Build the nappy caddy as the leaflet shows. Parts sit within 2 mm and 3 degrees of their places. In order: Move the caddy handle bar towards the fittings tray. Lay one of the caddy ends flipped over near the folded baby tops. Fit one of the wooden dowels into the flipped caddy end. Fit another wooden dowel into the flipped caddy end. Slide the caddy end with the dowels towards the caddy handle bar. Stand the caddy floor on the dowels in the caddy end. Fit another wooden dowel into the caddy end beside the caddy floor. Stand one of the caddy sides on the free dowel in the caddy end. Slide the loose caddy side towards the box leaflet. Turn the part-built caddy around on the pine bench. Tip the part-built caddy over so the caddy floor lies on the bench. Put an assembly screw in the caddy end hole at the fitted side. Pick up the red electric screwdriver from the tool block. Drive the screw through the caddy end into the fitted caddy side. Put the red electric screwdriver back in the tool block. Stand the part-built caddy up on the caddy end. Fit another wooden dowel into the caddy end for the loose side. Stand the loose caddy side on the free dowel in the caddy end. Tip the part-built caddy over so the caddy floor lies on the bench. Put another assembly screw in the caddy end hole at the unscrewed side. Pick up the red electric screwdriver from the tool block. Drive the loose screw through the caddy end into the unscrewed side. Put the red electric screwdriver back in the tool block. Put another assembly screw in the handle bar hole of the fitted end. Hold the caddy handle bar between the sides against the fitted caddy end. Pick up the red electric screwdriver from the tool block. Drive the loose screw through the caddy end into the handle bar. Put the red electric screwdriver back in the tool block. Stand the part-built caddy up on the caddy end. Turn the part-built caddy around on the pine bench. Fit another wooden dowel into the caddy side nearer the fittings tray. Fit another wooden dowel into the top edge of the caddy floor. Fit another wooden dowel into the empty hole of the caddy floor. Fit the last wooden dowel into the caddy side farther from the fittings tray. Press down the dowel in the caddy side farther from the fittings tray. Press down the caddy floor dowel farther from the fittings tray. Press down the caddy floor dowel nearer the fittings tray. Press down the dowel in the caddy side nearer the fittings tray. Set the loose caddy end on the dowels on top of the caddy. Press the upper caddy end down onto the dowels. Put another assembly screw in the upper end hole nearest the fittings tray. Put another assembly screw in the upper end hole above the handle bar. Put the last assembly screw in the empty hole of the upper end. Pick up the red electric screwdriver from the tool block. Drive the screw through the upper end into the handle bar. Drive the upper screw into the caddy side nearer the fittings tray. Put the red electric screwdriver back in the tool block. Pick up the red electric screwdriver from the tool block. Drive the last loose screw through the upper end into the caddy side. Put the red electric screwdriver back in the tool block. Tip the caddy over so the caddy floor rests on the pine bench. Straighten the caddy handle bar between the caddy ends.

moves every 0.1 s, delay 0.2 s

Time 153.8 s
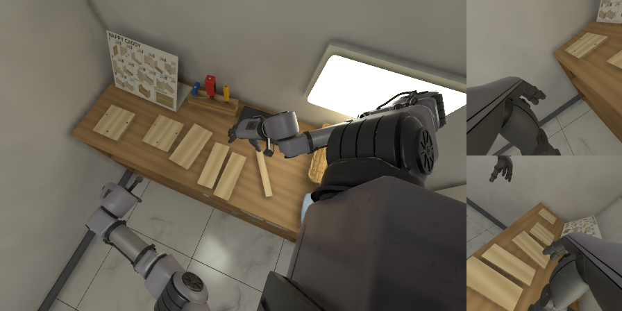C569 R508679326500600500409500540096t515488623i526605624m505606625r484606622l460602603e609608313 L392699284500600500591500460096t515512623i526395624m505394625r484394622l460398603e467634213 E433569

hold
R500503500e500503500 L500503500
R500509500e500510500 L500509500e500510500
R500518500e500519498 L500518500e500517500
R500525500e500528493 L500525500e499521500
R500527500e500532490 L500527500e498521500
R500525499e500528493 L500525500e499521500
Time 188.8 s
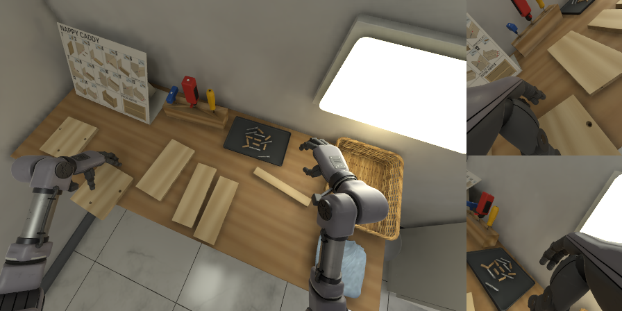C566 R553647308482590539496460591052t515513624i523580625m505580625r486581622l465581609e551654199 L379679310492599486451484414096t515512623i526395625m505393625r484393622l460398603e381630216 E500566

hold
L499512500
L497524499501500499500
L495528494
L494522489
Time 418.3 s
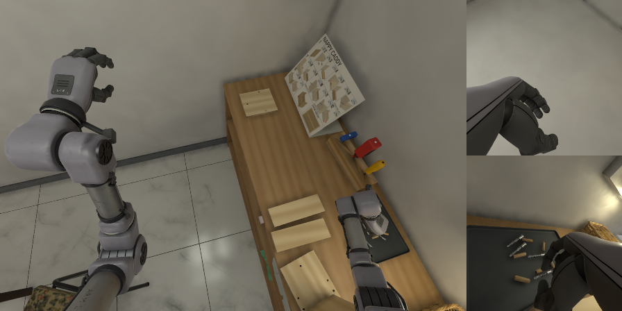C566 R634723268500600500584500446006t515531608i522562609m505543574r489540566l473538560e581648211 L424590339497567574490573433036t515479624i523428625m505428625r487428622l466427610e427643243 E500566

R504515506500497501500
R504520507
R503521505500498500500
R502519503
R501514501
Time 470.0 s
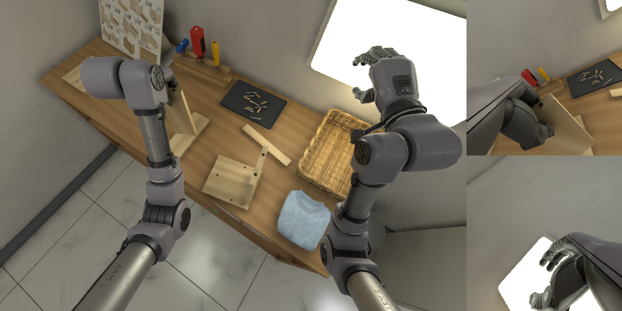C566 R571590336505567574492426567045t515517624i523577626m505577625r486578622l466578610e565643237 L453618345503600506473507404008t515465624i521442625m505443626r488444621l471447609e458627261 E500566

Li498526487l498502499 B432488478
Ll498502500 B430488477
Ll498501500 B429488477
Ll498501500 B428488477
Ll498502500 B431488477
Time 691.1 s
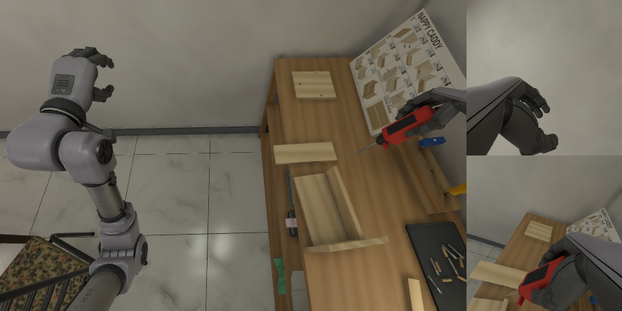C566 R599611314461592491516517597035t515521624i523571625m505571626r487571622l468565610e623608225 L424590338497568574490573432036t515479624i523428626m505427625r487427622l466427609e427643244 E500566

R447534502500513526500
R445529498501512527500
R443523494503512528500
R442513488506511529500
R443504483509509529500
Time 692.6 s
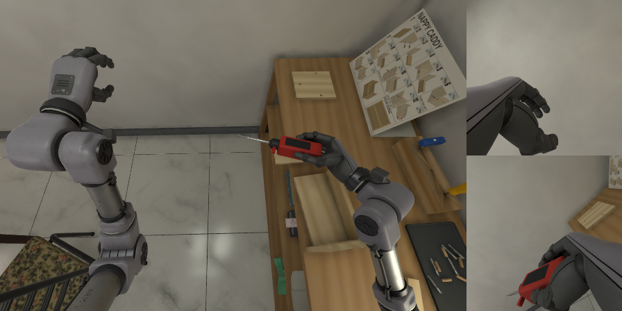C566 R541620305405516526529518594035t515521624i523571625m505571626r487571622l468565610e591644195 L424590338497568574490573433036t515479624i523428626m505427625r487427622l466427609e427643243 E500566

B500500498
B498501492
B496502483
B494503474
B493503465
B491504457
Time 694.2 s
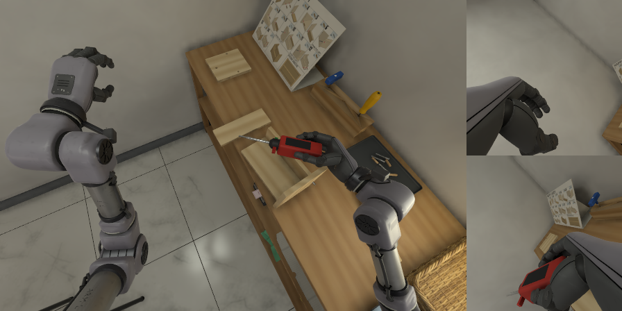C566 R541620306405516526529518594035t515521624i523571625m505571626r487571622l468565610e591644191 L424590339497568574490573432036t515479624i523428626m505427625r487427622l466427609e429643245 E500566

B482510413
B482510414
B483509420
B483509422
B484508427
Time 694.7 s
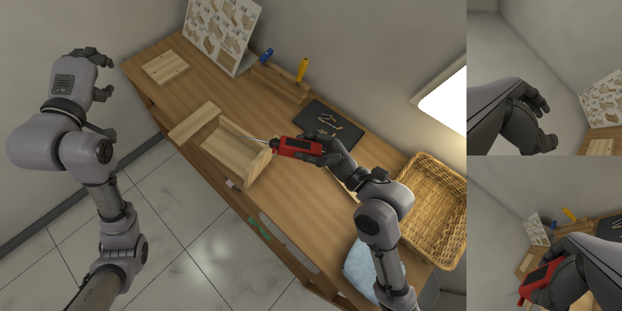C566 R541620306405516526529518594035t515521624i523571625m505571626r487571622l468565610e591644191 L424590338497568574490573432036t515479624i523428626m505427625r487427622l466427609e429643245 E500566

B486507433
B487507439
B489506447
B490505454
B492504462
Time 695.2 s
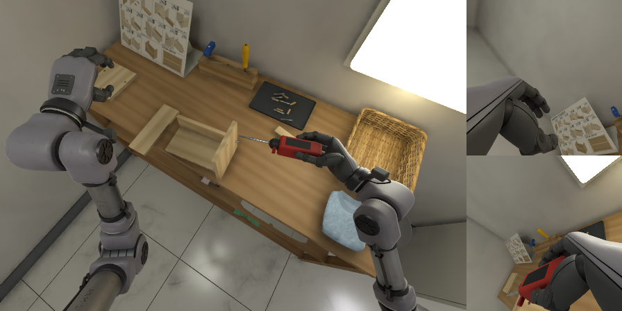C566 R541620306405516526529518594035t515521624i523571625m505571626r487571622l468565610e591644193 L424590339497568574490573432036t515479624i523428626m505427625r487427622l466427609e428643244 E500566

B494503471
B496502480
B498501490
hold
hold
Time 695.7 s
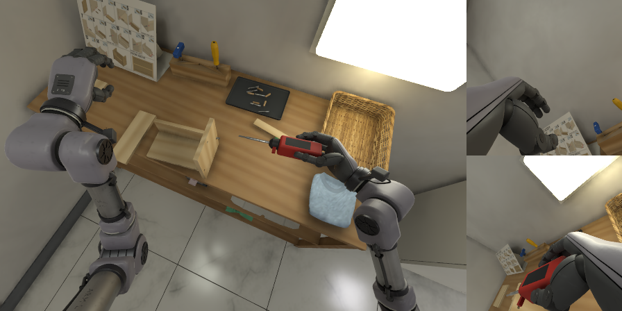C566 R541620306405516526529518594035t515521624i523571625m505571626r487571622l468565610e591644195 L424590338497568574490573432036t515479624i523428626m505427625r487427622l466427609e427643244 E500566

hold
hold
R500501501 L500502501499500500500
R500508506 L500513507492502500500
R500516513 L501527514485504500500
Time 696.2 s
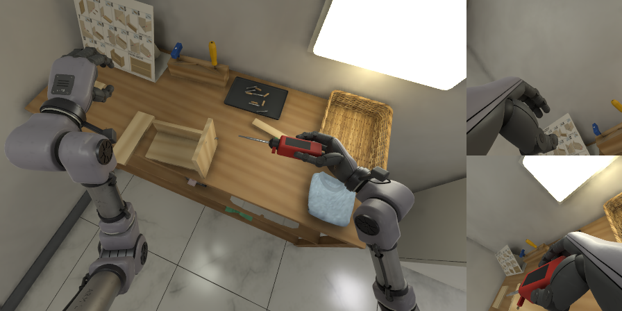C566 R541620306405516526529518594035t515521624i523571625m505571626r487571622l468565610e590644195 L424590338497568574490573432036t515479624i523428626m505427625r487427622l466427609e427643244 E500566

R499527519 L501542521478505501500
R499536521 L502553523475506501500
R500541519 L502558522475506500500
R500544517 L501560520477506500500
R500544515 L501560519479505500500
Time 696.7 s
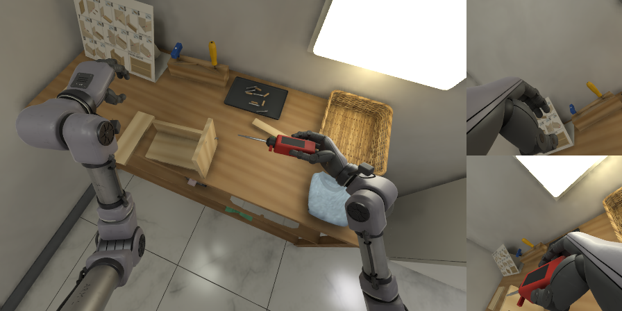C566 R540633313405516526529518594035t515521624i523571625m505571626r487571622l468565610e581649199 L425610346501588548483548414036t515479624i523428626m505427625r487427622l466427609e426639250 E500566

R500543514 L502560518481505500500
R500543513 L502559517483504501500
R500540511 L502555514485504501500
R500533509 L501547512487503501500
R500528507 L501540510489502500500
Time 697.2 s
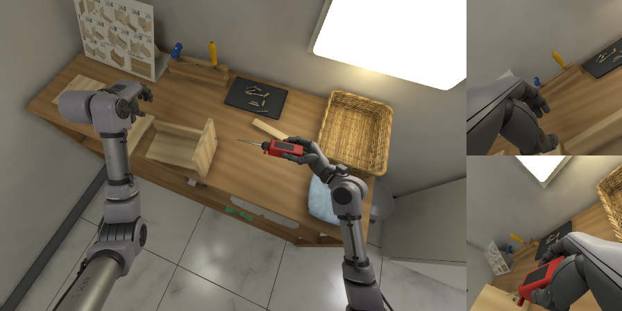C566 R540655321405516526529518594035t515521624i523571625m505571626r487571622l468565610e573651203 L426642354503599515474515404036t515479624i523428626m505427625r487427622l466427609e429636255 E500566

R501521505 L501531508492501500500
R501515504 L500521505495501500500
R500508502 L500511502
hold
hold
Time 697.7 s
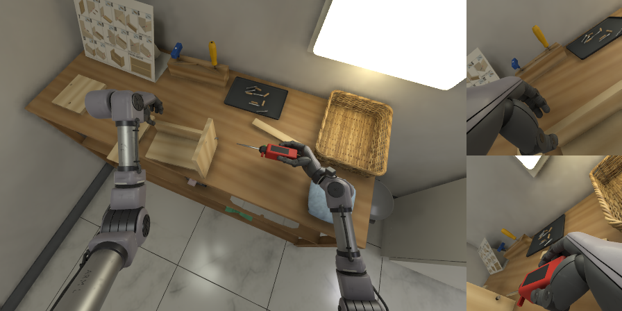C566 R540667324405516526529518594035t515521624i523571625m505572626r487571622l468565610e572651206 L426658357503600499471500404036t515479624i523428626m505427625r487427622l466427609e430632259 E500566

hold
R496499502500499500500 L500510500
R492499504 L500521500
R489499505t507547479r500491497 L500529500
R490499505 L500528500
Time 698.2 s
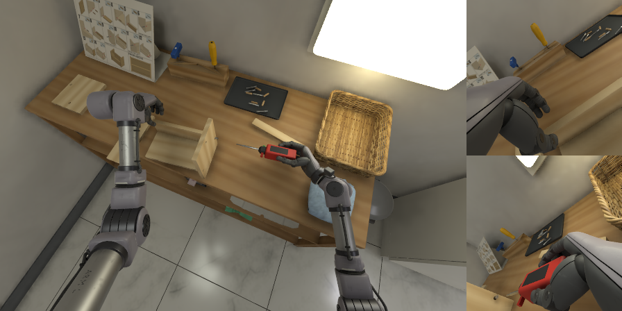C566 R539667324405516525528518594035t515521624i523571625m505571626r487571622l468565610e570652207 L426661357503600499471500404036t515479624i523428626m505427625r487427622l466427609e431633258 E500566

R491499504 L501525500500499500500
R493500503500499500500 L501518500
R496500502r500493498 L501509500
hold
hold
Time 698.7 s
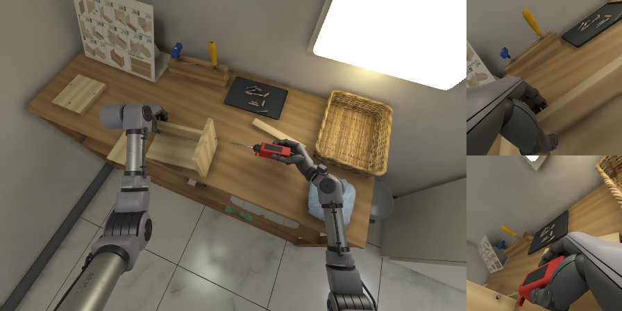C566 R535668326404516525527518595035t516521624i523571625m505571626r487571621l468565610e566652209 L426673357503600499472500404036t515479624i523428626m505427625r487427622l466427609e431635257 E500566

hold
Lt500497500i500504500m500503500r500504500l501503500
Lt500495500i499506500m500505500r500506500l501505500
Ll501505500
Lt500495500i499506500m500505500r501506500l501505500
Lt500496500i499506500m500505500r501506500l501505500
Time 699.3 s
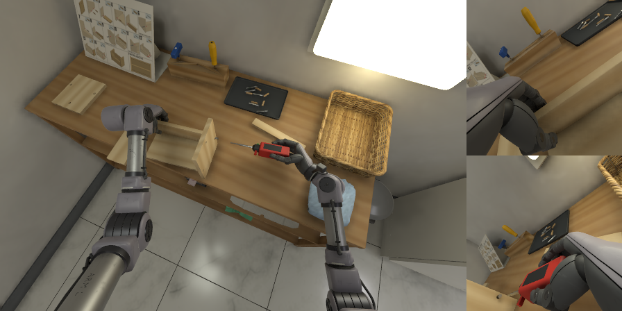C566 R535668326404516524527518595035t516521624i523571625m505571626r487571621l468565610e566652209 L426673357503600499472500404028t515475624i522433626m505432625r487432622l467431609e431635256 E500566

Lt500496500i499506500m500505500r501506500l501505500
Lt500496500i499506500m500505500r501506500l501505500
Lt500496500i500501499m500505500r500500499l501505500
Rt505547479r500493498 Lt500496500m500505500l501505500
Lt500495500m500505500l501505500
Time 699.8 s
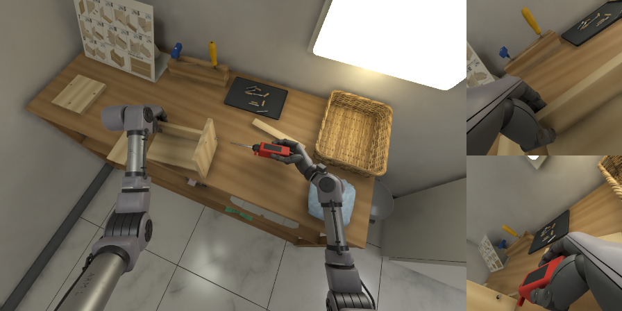C566 R535668326404516524527518595035t516521624i523571625m505571626r487571621l468565610e566652209 L426673357503600499472500404015t515469624i522439626m505439625r488439622l469438609e431635256 E500566

Lt500495500i500499500m500500499l501505500
Lt500491497i500504499m500503498l500502500
Lt503473489i499514496m500508496r500502499
Lt506460477i498522491m500514494r500505499
Lt507457474i498524489m500516493
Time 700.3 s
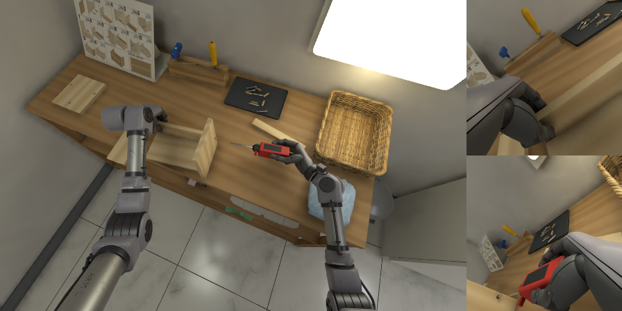C566 R535668326404516524527518595035t515521624i523571625m505571626r487571621l468565610e566652209 L426673357503600499472500404011t515465624i522439625m505439625r488437621l470444609e431635256 E500566

Lt507457473i498525488m500517492r500504499l500501500
Lt507458474r500505498
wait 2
R490499504500500501500
R480499508
R475499510501500502500
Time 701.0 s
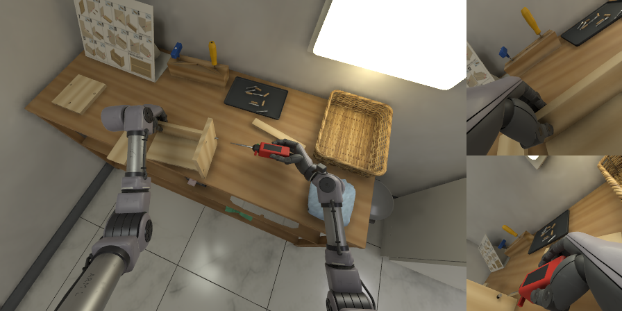C566 R534668326404516524527518595035t515521624i523571625m505571626r487571621l468565610e564652209 L426674357503600499472500404009t515463624i522440625m505440625r488439621l470444609e431635256 E500566

R479499509501500502500
R488500505
R495499502
hold
hold
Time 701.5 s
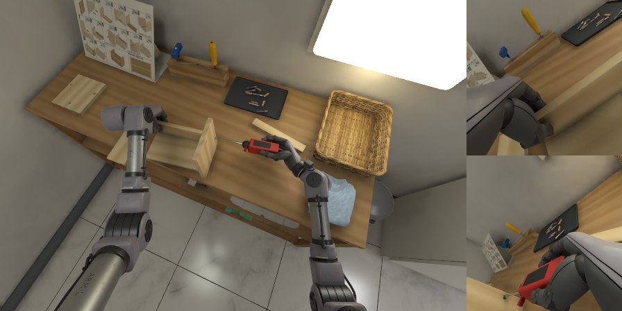C566 R525667330404514524527518595035t515521624i523571625m505571626r487571621l468565610e556653213 L426673357503600499472500404009t515463624i522440625m505440625r488439621l470444609e431635256 E500566

R499499501
R497499502
R496499502
R496499502
hold
hold
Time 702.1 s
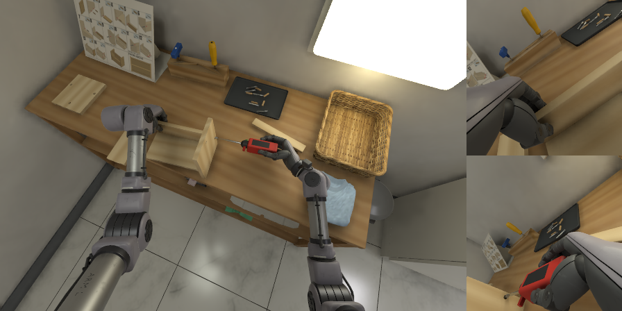C566 R524667330404514524527518595035t515521624i523571625m505571626r487571621l468565610e555653213 L426673357503600499472500404009t515463624i522440625m505440625r488439621l470444609e431635256 E500566

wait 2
R499499501
R498499501
R497499501
R497500501
R497499501 Lt509459475
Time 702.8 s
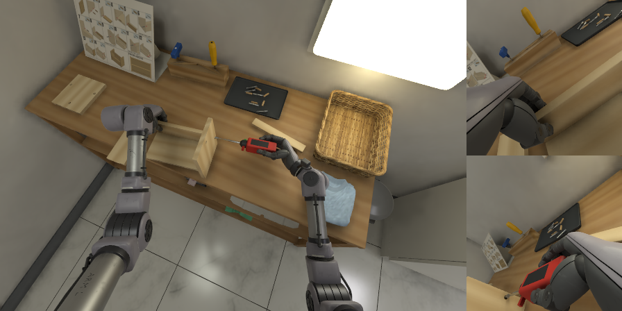C566 R523667331404514525527518595035t515521624i523571625m505571626r487571621l468565610e554653214 L426674357503600499472500404009t515463624i522440625m505440625r488439621l470444609e431635256 E500566

hold
R497499500
R497500500
hold
R497500501
R497500502
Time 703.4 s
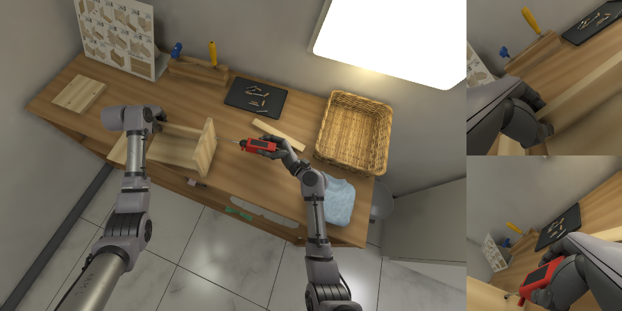C566 R523667331404514525527518595035t515521624i523571625m505571626r487571621l468565610e554653214 L426673357502600499472500404009t515463624i522440625m505440625r488439621l470444609e431635256 E500566

hold
R498499501
R497499500 L502500501500500500500
L501500500
hold
hold
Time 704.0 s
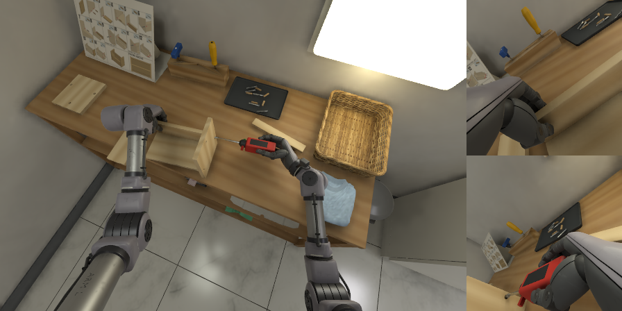C566 R522667331404514525527518595035t514521624i523571625m505571626r487572621l468565610e553653214 L426674357502600499472500404009t515463624i522440625m505440625r488439621l470444609e431635256 E500566

Rt508547479r500493498 L501500500503500499500
L501500500506500499500
R498500500 L501500499507499498500
L501500499507499498500
L501499500507500498500
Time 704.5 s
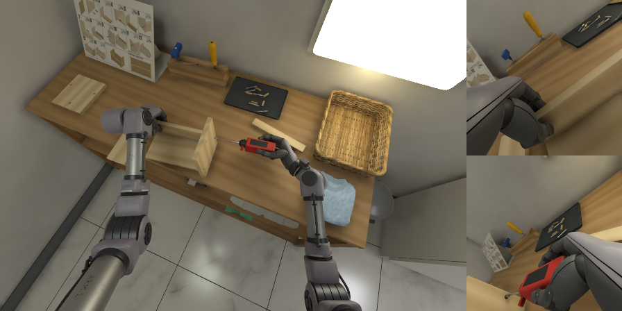C566 R522667331404514525527517595035t514521624i523571625m505571626r487572621l468565610e553653214 L426674357504600505472506404009t515463624i522440625m505440626r488439621l470444609e430637254 E500566

L501499500505500499500
L501499500503500499500
hold
L501499501
hold
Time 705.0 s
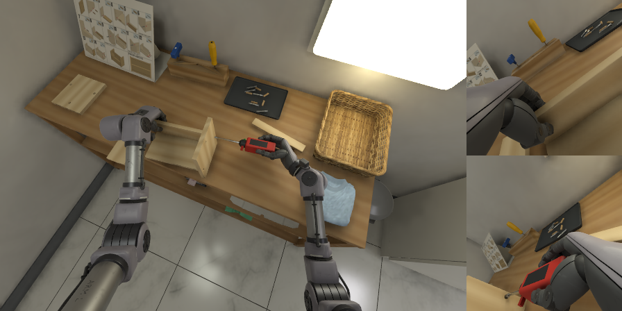C566 R522667331404514525527517595035t514521624i523571625m505571626r487572621l468565610e553653214 L426674357506599512472513405008t515462623i522439625m505439626r488438621l470444609e429639250 E500566

hold
R498499501498500501500 L501499501503499499500
R499499501497500501500 L501499500506499498500
R499499501496500501500 L501499500507499498500t508460476i498526487m500519491r500507498
R499500501496500502500t509547478r500493499 L501499500507500498500
R499500501496500502500 L501499500507500498500
R499500501495500501500 L501499500507499498500
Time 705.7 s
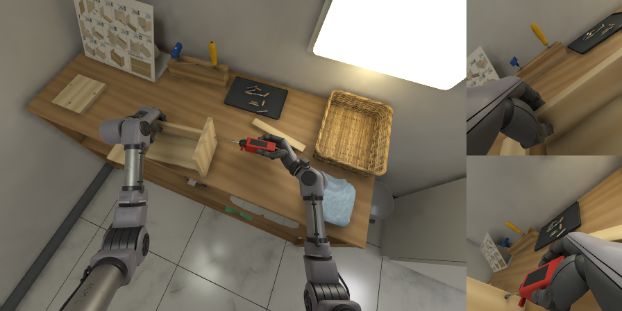C566 R522667331404514525527521594035t513521624i523571625m505572626r487573621l468565610e553653214 L426674357507598518473519406008t515462623i522439625m505439626r488437622l470444609e428641247 E500566

R498500501495500501500 L501499500507499498500t508461477i498527487m500519490r501509496
R498499501496500502500 L501499500507500498500
R499499501497499502500t513547479r500492498
hold
hold
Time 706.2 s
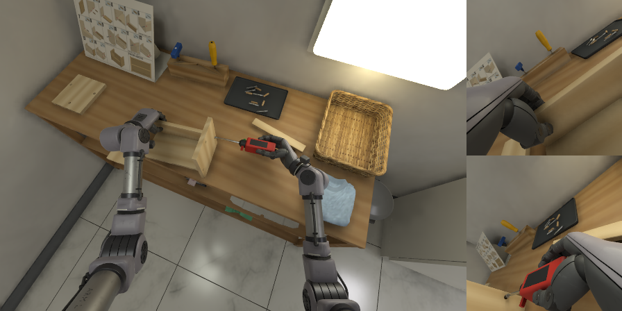C566 R522667331404513524527526593035t511521624i523570625m505572626r487574622l468565610e552653215 L426674357510596527473529408008t515462623i522438626m505438627r488436622l470444609e427643243 E500566

R498500500 Lt508463478i498528486m500520489
hold
Rt514548478i498475491r500492498
R499500500498500501500 L501498501503499499500
L501498501504499499500
R498500500497500501500r499493499 L501499501506499499500
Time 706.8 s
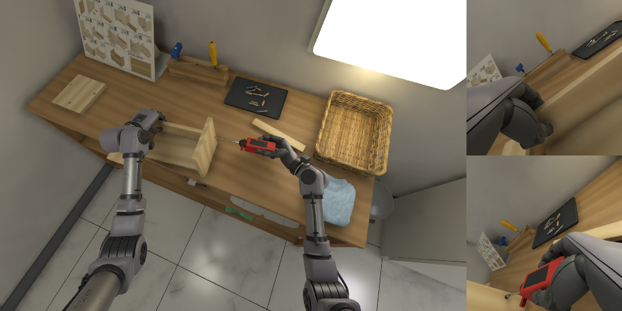C566 R522667331404513524527526593035t512521624i523570625m505572626r487574621l468565610e553653215 L426674357510596528473529408009t515462623i522438626m505438627r488436622l470444609e427643243 E500566

Rt514548478r499493499 L501499501507499498500
R499499501496500501500r499493499 L501499500508499498500
Rr499492498 L501498500508499498500t508463480m500521489
L501498500508500498500
R499500501496499502500t515548478r499492498 L501498501508500498500
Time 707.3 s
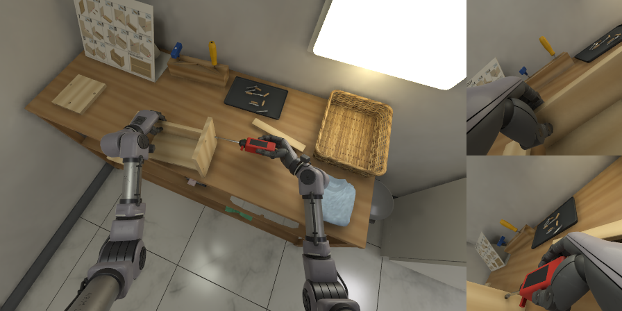C566 R522667331404514524527528592035t512521624i523570625m505572626r487574621l468565610e552653215 L426674357512593535474537411009t515462623i522438626m505438627r488436622l470444609e426645240 E500566

Rr499492498 L501498501508499498500
Rr499493499
R499500500497500501500t516548477r499493499
Rr499493499 L501498501
Rr499492498
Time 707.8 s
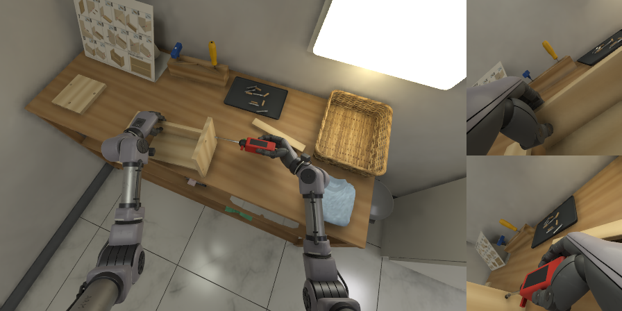C566 R522667331404513523526529592035t512521624i523570625m505572626r487574621l468565610e552653215 L426674357513591539475542412009t515462623i522438626m505438627r488436622l470444609e425645238 E500566

Rr499492498
Rr499492498 Lt509464481m500521488r501511495
Rr499493499
Rt517549477r499493499 L501498501507500498500
Rr499493499 L501498501508500498500
Rr499493499 L501498500509499498500
Rr499493499 L501498500510499498500
Rr499493499 L502498501510499497500
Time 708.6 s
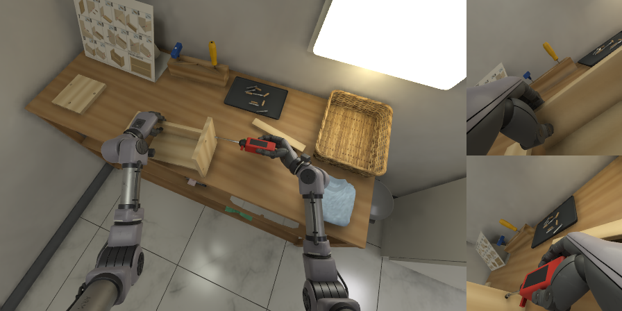C566 R522667331404513523526528592035t513520624i523570625m505572626r487574621l468565610e552653215 L426674357514589542475545414010t515463623i522438625m505439627r488436622l470444609e425646237 E500566

Rr499492498 L501498501510499497500
Rr499492498 L501498501510500497500t508462480m500521487
Rr499493498 L501498500511500498500
Rt517549476r499493499
Rr499493499 L502499501
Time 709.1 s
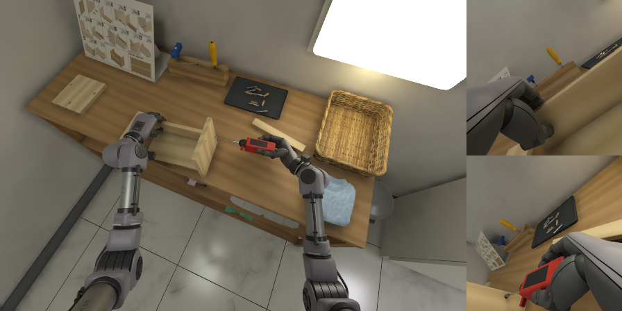C566 R522667331404513523526528592035t513520624i523570625m505572626r487574621l468565610e552653215 L426674357516586549477552418011t515464623i522437625m505439627r488436622l470444609e424647234 E500566

Rr499493499
Rr499493499
Rr499493499
Rr499493499
Rm499483494r499492498
R499500501495500502500m499483494r499492498
R499500501493500502500m499483494r499493498
R499500501492500502500r499493499
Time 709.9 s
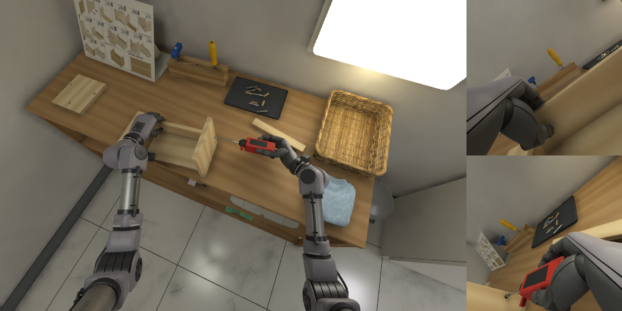C566 R522667331404513523526529592035t513520624i523570625m505572626r487574621l468565610e552653215 L426674357516585550477552418011t515464623i522437625m505439627r488436622l470444609e424647234 E500566

R499500501493500502500i498475491r499493499
R499500501494500502500m499483494r499493499
Rm499483494r499492499
Rm499483494r499492498
Rm499483494r499492498
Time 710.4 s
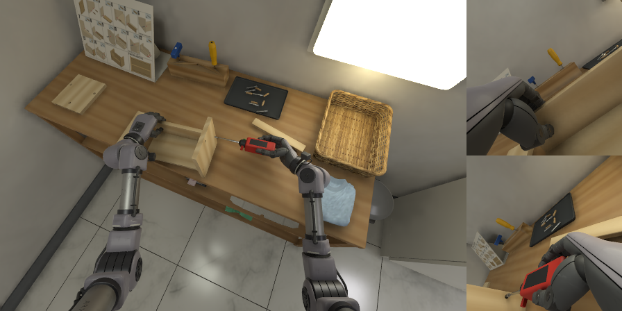C566 R522667331404513523526533591035t512520624i523570625m505572625r487575621l468565610e552653216 L426674357516585550477552418011t515464623i522437625m505439627r488436622l470444609e424647234 E500566

Rm499483494r499492498
Rr499493499
Rm499483495r499493499
R499500500498500501500m499483495r499493499 L502498501502500500500
R499500500500500500500m499483495r499492499 L502498502497500501500
R499500500502500499500m499482494r499492499 L502498502494500501500
R499499500503500499500m499483494r499493499 L502498502493500502500t507461479i498528488m500521487
R499499500503500500500m499483494r499493499 L502499501492500502500
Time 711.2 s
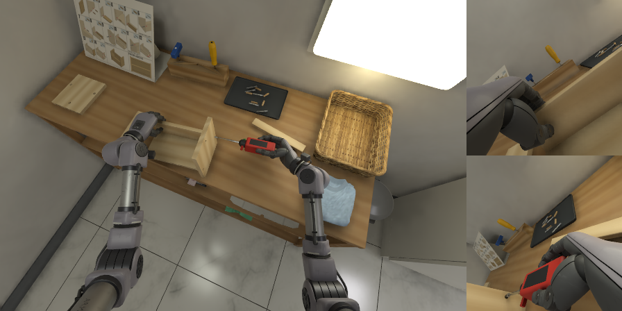C566 R522667331404513524527529592035t513520624i523570625m505572626r487574621l468565610e552653215 L426673357515589543475545414011t515464623i522439625m505440627r488436621l470444609e425646237 E500566

R499500500503499500500m499483495r499493499 L502499502491500503500
R499500500503499499500m499484495r499493499 L502499502491499503500
R499500500503500499500m499484495r499494499 L502499501490500503500t507459477i498525488
R499499499503500500500t513549476i498474490m499485495r499494499 L501500500489500503500
R499500499504500500500i498473490m499485495r499495499 L501500501489500503500
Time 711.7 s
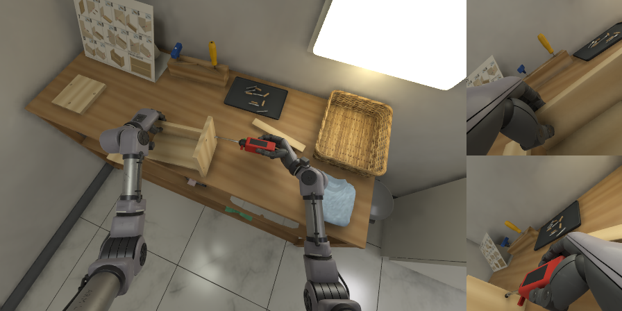C566 R522667331404514525527519594035t518520624i523571625m505571625r487571621l468565610e553653214 L426673357510596526473528408010t515465624i522441625m505441626r488439620l470444609e427643244 E500566

R499500500504500499500t510548477m499485495r499495499 L502500501489500503500
R499500499504500499500m499485495r499495499 L502500501488500504500
R499499499504499499500t508548477m499486495r499496499 L502500501488500504500
R499499500504499499500t507548477r499496499 L502500501488500503500t508457476i498522489r500504498
R499499501502500500500r499496499 L501500500492500502500
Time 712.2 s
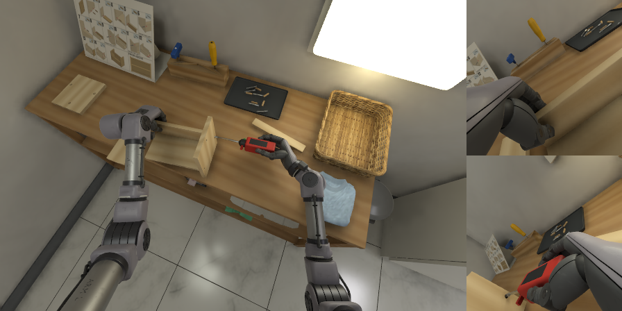C566 R522667331404514526527509596035t521521624i523571625m505570625r487569621l468565610e554653213 L426673357504600506472507404009t515467624i521443624m505443624r488442619l470444609e430637253 E500566

Rt505548477m499486496r499497500
Rr499497500
Rr499497500
Rt505548478r499496499
Rt504548478r499495499 Lt508455475i498520491m500516491r500502500
R499499501500500500500
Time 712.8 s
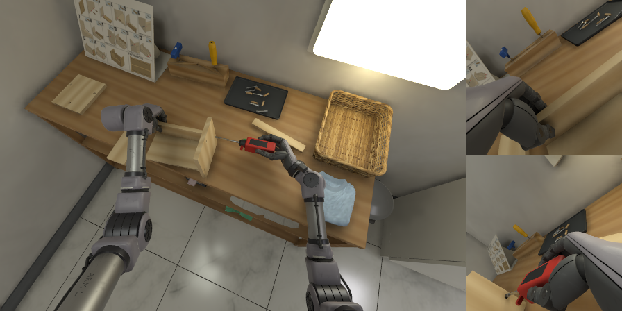C566 R522667331405514526527506596035t520521624i523571625m505570625r487569621l468565610e554653213 L426673357502600500472500404009t515467624i521444623m505444624r488443618l470444609e431635256 E500566

R499499500503500500500
R499499500506500499500
R499499500508500498500t503548478r499495499
R499498500508499498500
R499499500505499499500
Rt502548478r499495499
